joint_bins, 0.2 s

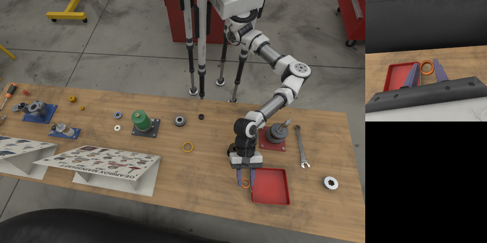R joints -20 91 82 89 131 67 -58, 914 -281 932, 74 -23 -63, -30 -95 -1, 36. Torso joints 537. Base. Camera 943 -468 1715, -43 5 -90, 32 94 -10

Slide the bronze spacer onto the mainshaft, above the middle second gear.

111 135 120 157 121 144 120 1 128 128 128 128
